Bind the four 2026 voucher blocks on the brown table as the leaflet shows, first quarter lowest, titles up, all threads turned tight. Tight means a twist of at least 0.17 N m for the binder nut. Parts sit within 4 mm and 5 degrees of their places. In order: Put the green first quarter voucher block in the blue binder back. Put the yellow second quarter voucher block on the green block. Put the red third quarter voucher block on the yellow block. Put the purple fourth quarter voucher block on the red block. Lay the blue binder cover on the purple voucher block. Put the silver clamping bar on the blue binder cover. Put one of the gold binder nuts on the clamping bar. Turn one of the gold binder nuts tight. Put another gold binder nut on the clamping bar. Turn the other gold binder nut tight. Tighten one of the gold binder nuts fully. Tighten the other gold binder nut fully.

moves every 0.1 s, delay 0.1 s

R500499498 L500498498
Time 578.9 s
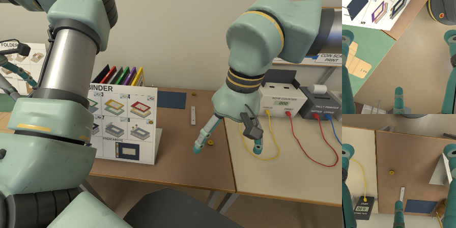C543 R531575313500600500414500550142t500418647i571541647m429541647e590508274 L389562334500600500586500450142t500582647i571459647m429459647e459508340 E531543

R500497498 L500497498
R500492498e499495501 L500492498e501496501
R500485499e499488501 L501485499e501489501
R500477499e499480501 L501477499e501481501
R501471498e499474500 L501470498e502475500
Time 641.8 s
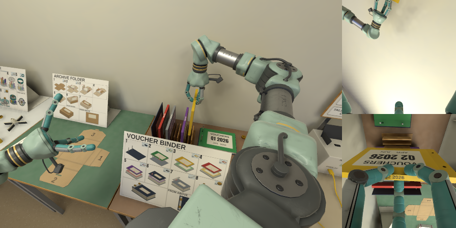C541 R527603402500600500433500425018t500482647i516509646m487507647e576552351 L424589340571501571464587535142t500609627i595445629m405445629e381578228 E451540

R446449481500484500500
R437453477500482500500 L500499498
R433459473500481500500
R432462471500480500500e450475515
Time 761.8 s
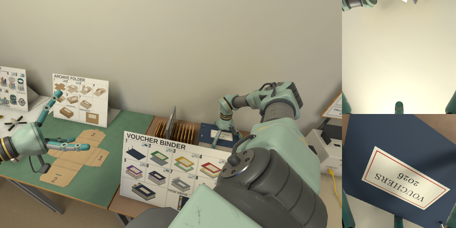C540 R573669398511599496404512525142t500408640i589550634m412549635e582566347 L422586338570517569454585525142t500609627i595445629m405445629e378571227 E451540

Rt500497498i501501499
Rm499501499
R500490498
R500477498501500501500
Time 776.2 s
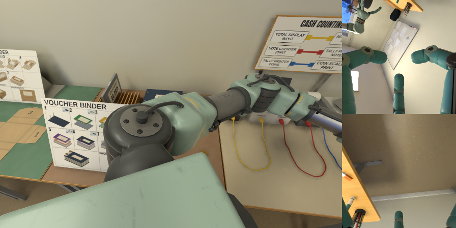C547 R607610082500600500571500571142t500399634i588551634m412550634e540533094 L630585242524518405544586527042t500529633i525485633m475486633e557568337 E572547

L449521534507504512500
L443526541509504515500
L441529545511502517500
L442531549512500518500
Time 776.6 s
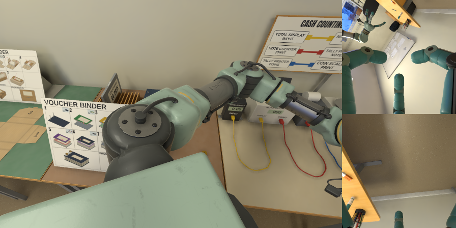C547 R607609082500600500571500571142t500399634i588551634m412550634e540533094 L614592253517529406532589533042t500529633i525485633m475486633e549565347 E572547

L444532551513498518500
L447532554513495519500
L449533556514493519500
L451533558515490519500
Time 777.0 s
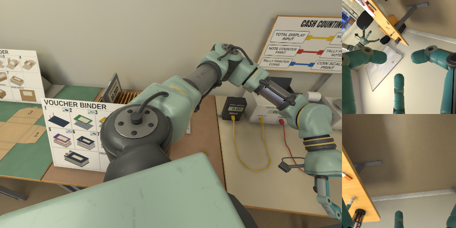C547 R608609081500600500571500571142t500399634i588551634m412550634e540533094 L597604270513545411512588546042t500529633i525485633m475486633e535558360 E572547

L453533560515488519500
L456533561515485519500
L458533563515483519500
L460532564516481518500e458484515
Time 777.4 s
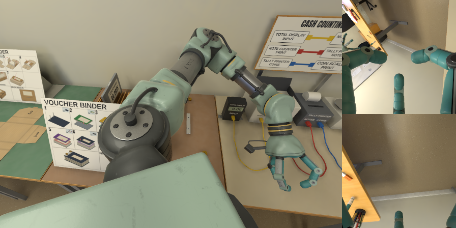C547 R608609081500600500571500571142t500399634i588551634m412550634e540533094 L582616289513561422486579560042t500529633i525485633m475486633e521551368 E572547

L460530564516480518500e452497515
L461529565516478517500e448506514
L461528566516477517500e447511512
L461526568516476516500e449509509
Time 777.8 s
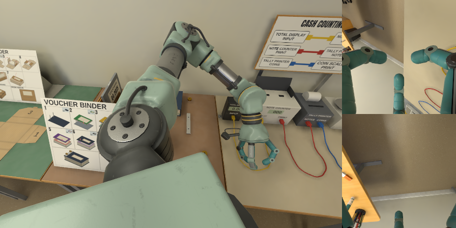C547 R608609081500600500571500571142t500399634i588551634m412550634e540533094 L569626311516576437457562565042t500529633i525485633m475486633e505548373 E572547

L460525568516475516500e453507505
L459523568516474516500e455505503
Re501501500 L459521567516473515500e456507501
L458519567516473514500e457507499
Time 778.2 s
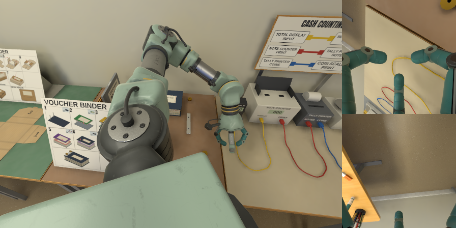C547 R608609081500600500571500571142t500399634i588551634m412550634e541533093 L556635333516589457430541558042t500529633i525485633m475486633e488551375 E572547

L456517566516473514500
L454515566516473514500
L453513565516473513500
L453511563516473512500
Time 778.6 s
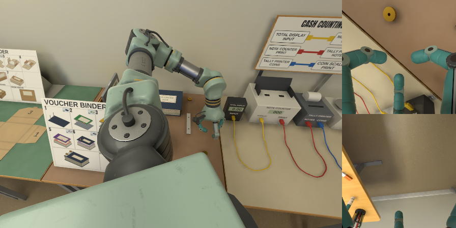C547 R608609081500600500571500571142t500399634i588551634m412550634e541533093 L542641355511597477410520538042t500529633i525485633m475486633e474553374 E572547

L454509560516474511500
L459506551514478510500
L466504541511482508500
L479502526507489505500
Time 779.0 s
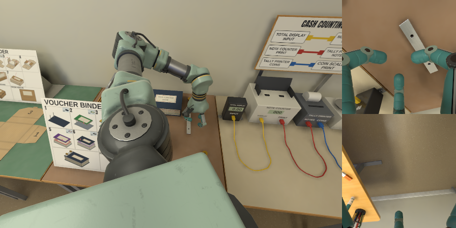C547 R608609081500600500571500571142t500399634i588551634m412550634e541533093 L528644375503600496401504513042t500529633i525485633m475486633e464554372 E572547

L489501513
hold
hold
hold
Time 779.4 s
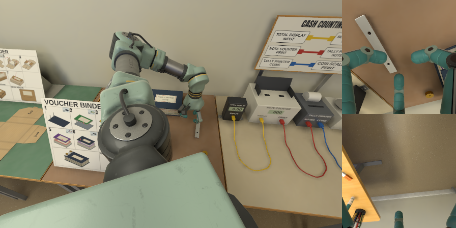C547 R608609081500600500571500571142t500399634i588551634m412550634e541533093 L524645380500600500400500506042t500529633i525485633m475486633e461554372 E572547

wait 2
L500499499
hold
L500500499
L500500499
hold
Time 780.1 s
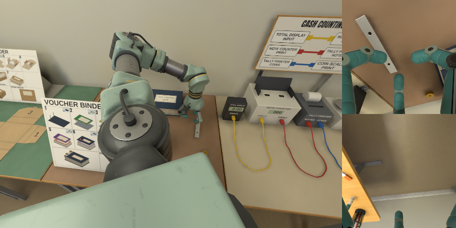C547 R608609081500600500571500571142t500399634i588551634m412550634e541533093 L524645379500600500400500506042t500529633i525485633m475486633e461554372 E572547

hold
hold
L503499498500508500500
L508499496500516500500
L518498492500522500500
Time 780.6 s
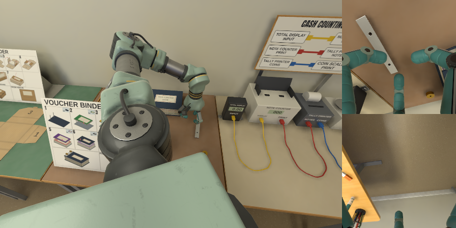C547 R608609081500600500571500571142t500399634i588551634m412550634e541533093 L524645379500600500400500508042t500529633i525485633m475486633e462554372 E572547

L525498488500520500500
L526498488500507500500
L522499489500493500500
L513499494500489500500
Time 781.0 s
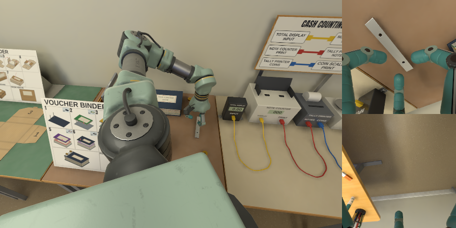C547 R608609081500600500571500571142t500399634i588551634m412550634e541533093 L531645376500600500404500528042t500529633i525485633m475486633e469554373 E572547

L506499497500492500500
hold
hold
hold
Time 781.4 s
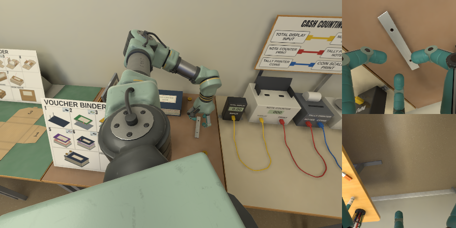C547 R608609081500600500571500571142t500399634i588551634m412550634e541533093 L535645375500600500402500519042t500529633i525485633m475486633e472554374 E572547

hold
L499509500
L499520500
L498528500
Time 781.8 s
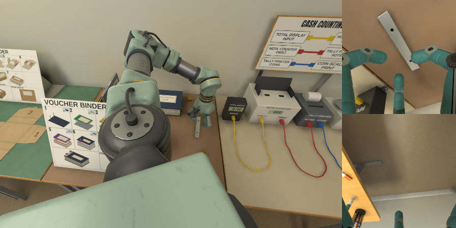C547 R608609081500600500571500571142t500399634i588551634m412550634e541533094 L535646375500600500402500519042t500529633i525485633m475486633e472554374 E572547

L499529500
L499524500
L499519499
L499513500
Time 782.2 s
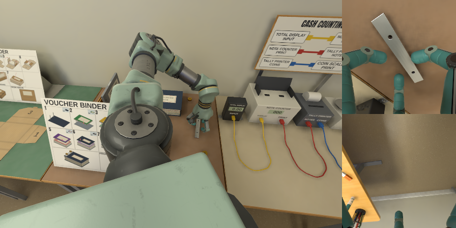C547 R608609081500600500571500571142t500399634i588551634m412550634e541533093 L535656374499600500402499519042t500529633i525485633m475486633e477556374 E572547

L499509500
L499505500
hold
hold
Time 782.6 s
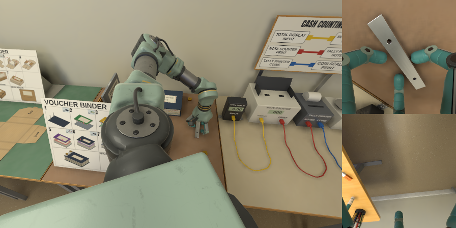C547 R608609081500600500571500571142t500399634i588551634m412550634e541533093 L535659374500600500402500519042t500529633i525485633m475486633e478557375 E572547

hold
Lt500495500i496503500m504502500
hold
Lt500495500i496503500m505503500
Lt500497500i495503500m505503500
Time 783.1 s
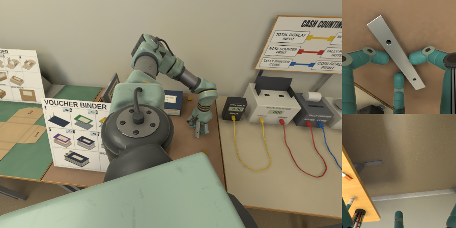C547 R608609081500600500571500571142t500399634i588551634m412550634e541533093 L535659374500600500402500519034t500525633i522488633m478487633e478557375 E572547

Lt500497500i495503500m504503500
Lt500497500m505503500
Lt500502500i501500500m505503500
Lm505503499
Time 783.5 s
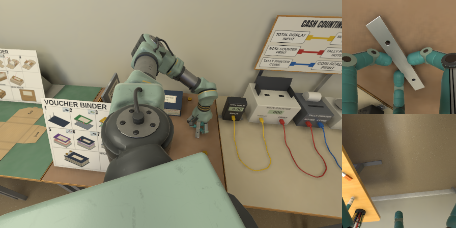C547 R608609081500600500571500571142t500399634i588551634m412550634e541533093 L535659374500600500402500519026t500523633i518490633m483490633e478557375 E572547

Lt500500499i499501499m501501499
Lt500495498i495503498m501502498
Lt500494498i493504497m502502498
hold
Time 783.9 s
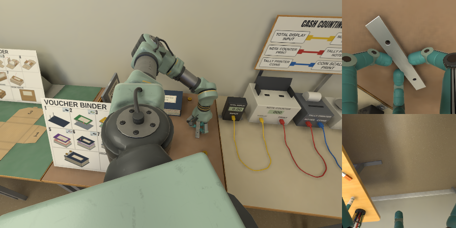C547 R608609081500600500571500571142t500399634i588551634m412550634e541533093 L534659374500600500402500519024t500523633i516490632m485491632e478557375 E572547

Li497503498m503503498
Li499503499
hold
Li500504499m502504498
hold
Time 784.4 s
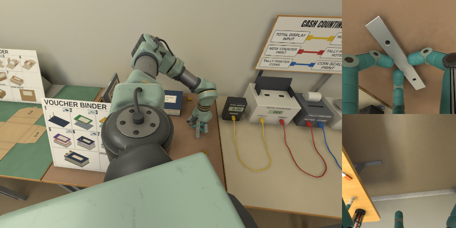C547 R608609081500600500571500571142t500399634i588551634m412550634e541533093 L535659374500600500402500519022t500523633i514490632m486491632e478557375 E572547

L499496500
L499492500
L498483501
L496473502
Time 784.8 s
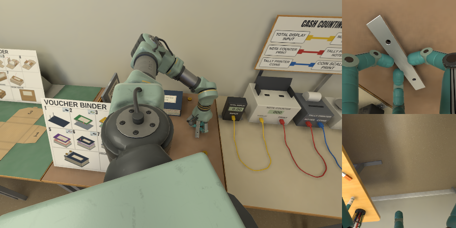C547 R608609081500600500571500571142t500399634i588551634m412550634e541533093 L534658374500600500402500519022t500523633i515491632m486491632e478557375 E572547

L486462508m500504499
L472453517499499500500
L458449526
L447450532499498500500
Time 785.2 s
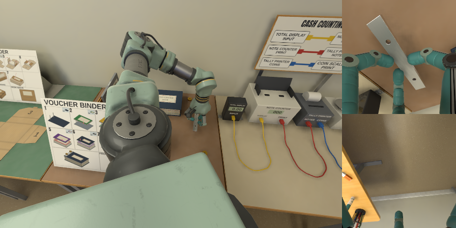C547 R608609081500600500571500571142t500399634i588551634m412550634e540533093 L529646378500600500402500518022t500523633i515491632m486491632e469555374 E572547

L439455536500498500500
L435461539500498500500
L432469541500498500500
L430477542500498500500
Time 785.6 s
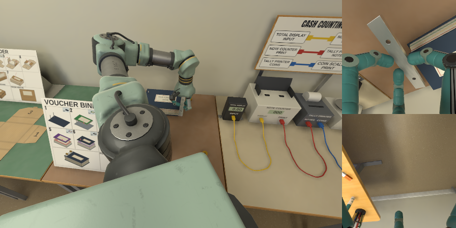C547 R608609081500600500571500571142t500399634i588551634m412550634e541533093 L510631389500600500401500516022t500523633i515491632m486491632e449554367 E572547

L427488543
L426498544500498500500
L428509543500498500500e480501487
L431518541e489506493
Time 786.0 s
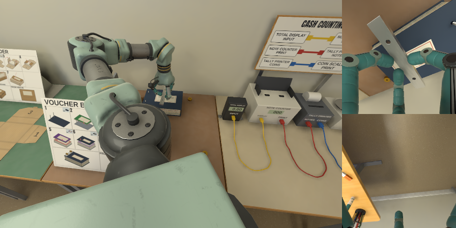C547 R608609081500600500571500571142t500399634i588551634m412550634e541533094 L487628404501600499401501514022t500523633i515491632m486491632e436553360 E572547

L440525536e496509497
L451526529501499501500e500509499
L465521520
L480513511
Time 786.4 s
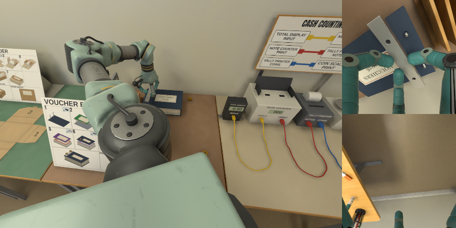C547 R608609081500600500571500571142t500399634i588551634m412550634e541533093 L468636415501600499401501513022t500523633i515491632m486491632e433555358 E572547

L491505504501499500500
Lt500495497i500504499
hold
hold
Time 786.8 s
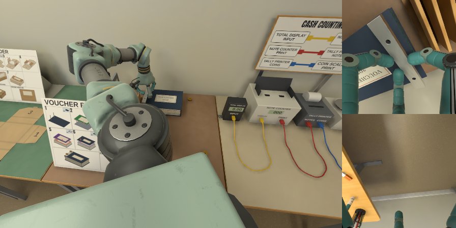C547 R608609081500600500571500571142t500399634i588551634m412550634e541534093 L465638417501600499401501512022t500523633i515491632m486491632e433556359 E572547

L499500502499500495500t500496498i497502498m503502498
L499502503499500491500
L498503504499499488500
L498503503499499489500
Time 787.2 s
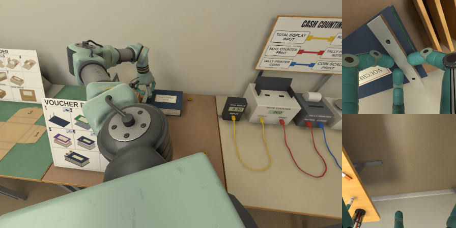C547 R608609081500600500571500571142t500399634i588551634m412550634e541534093 L465639417506600499401506512021t500523633i514491632m487491632e433557358 E572547

L498502503499499492500
L499501501
L500502500
L500503499
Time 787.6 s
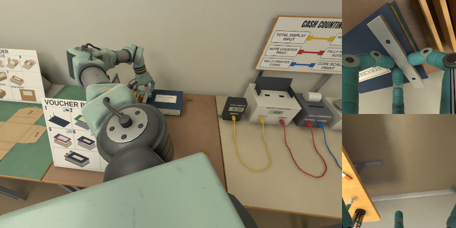C547 R608609081500600500571500571142t500399634i588551634m412550634e542534093 L465640418515599498402515511020t500523633i513491631m488491632e432559358 E572547

L499504499
L499504500
hold
hold
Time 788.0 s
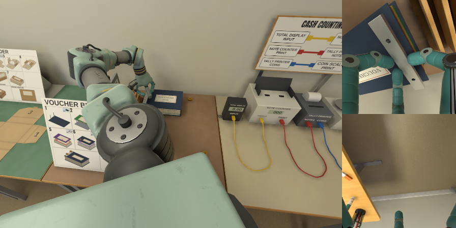C547 R608609081500600500571500571142t500399634i588551634m412550634e541533094 L465641418515599498402515510020t500523633i513491631m488491631e433560358 E572547

hold
hold
hold
L499495499
L499492499
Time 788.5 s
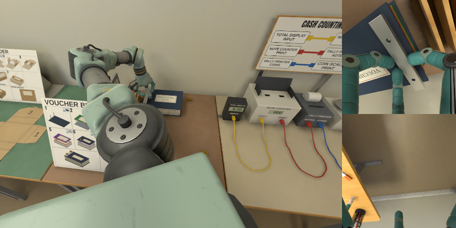C547 R608609081500600500571500571142t500399634i588551634m412550634e541534093 L465642418515599498402515510020t500523633i513491631m488491631e433560358 E572547

L499489499
L499488499
hold
hold
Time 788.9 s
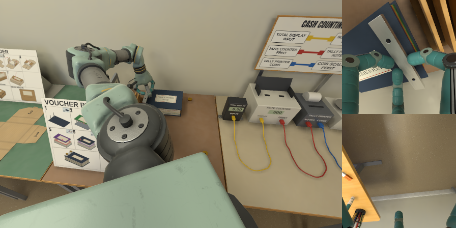C547 R608609081500600500571500571142t500399634i588551634m412550634e541534093 L465639418515599498402515511020t500523633i513491631m488491631e432559357 E572547

hold
L500498500
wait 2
L499502500498500499500
L499505501496500499500
L499505501496500499500
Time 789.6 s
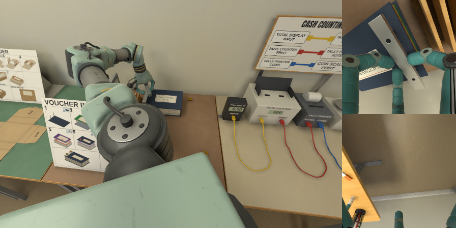C547 R608609081500600500571500571142t500399634i588551634m412550634e541534093 L465638418515599497402515510020t500523633i513491631m488491631e432558358 E572547

hold
hold
hold
hold
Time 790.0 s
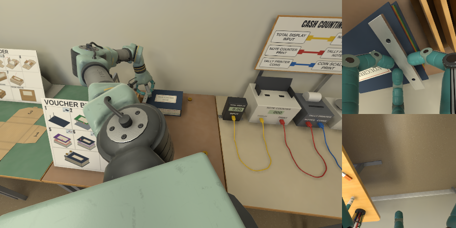C547 R608609081500600500571500571142t500399634i588551634m412550634e541533093 L465640418516599494402516510020t500523633i513491631m488491631e435559359 E572547

L499499499
L498499499500499500500
L498500499
hold
L499500499
hold
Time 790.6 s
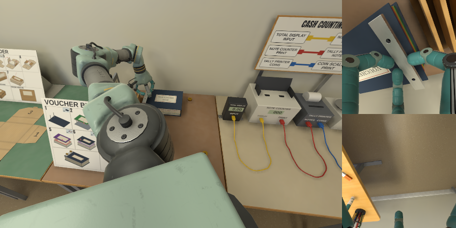C547 R608609081500600500571500571142t500399634i588551634m412550634e541534093 L465640418516599494402516509020t500523633i513491631m488491631e434559359 E572547

L499500499
L499501499
L499502499
L499502500
L499502500
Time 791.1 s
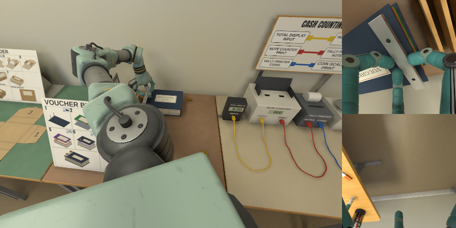C547 R608609081500600500571500571142t500399634i588551634m412550634e541534093 L465641418516599494402516509020t500523633i513491631m488491631e434559359 E572547

L500502500
hold
hold
hold
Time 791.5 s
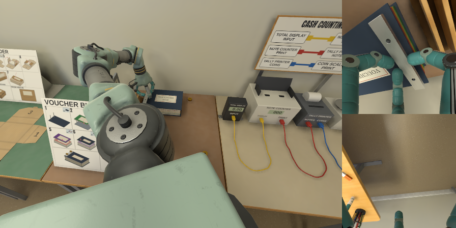C547 R608609081500600500571500571142t500399634i588551634m412550634e541533093 L465642418516599494402516509020t500523633i513491631m488491631e435559359 E572547

L499500499
L499502499
L499503499
L499503500
L499502500
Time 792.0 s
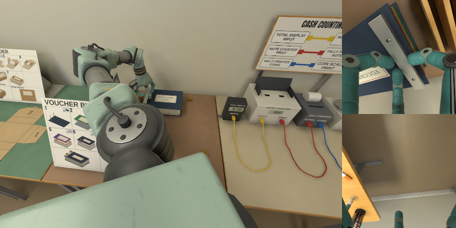C547 R608609081500600500571500571142t500399634i588551634m412550634e541534093 L465643418516599494402516509020t500523633i513491631m488491631e435560359 E572547

L499502500500500499500
hold
L499501499
hold
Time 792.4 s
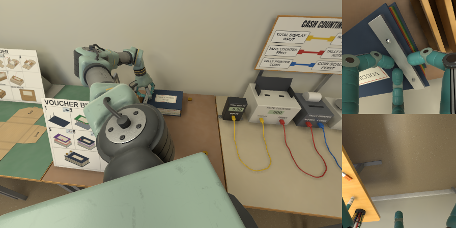C547 R608609081500600500571500571142t500399634i588551634m412550634e541534093 L465644418516598494402517509020t500523633i513491631m488491631e435560360 E572547

hold
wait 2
Lt500498499i502501500m497501500
Lt500503500i508498501m491498501
Lt500506501i512495501m487495501
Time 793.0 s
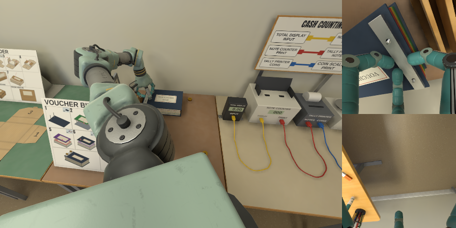C547 R608609081500600500571500571142t500399634i588551634m412550634e541534093 L465644418516598494402517509020t500523633i513491631m488491631e435560360 E572547

Lt500506501i511495501m488495501
Lt500506501m493496501
Li503499500
Lt500503500
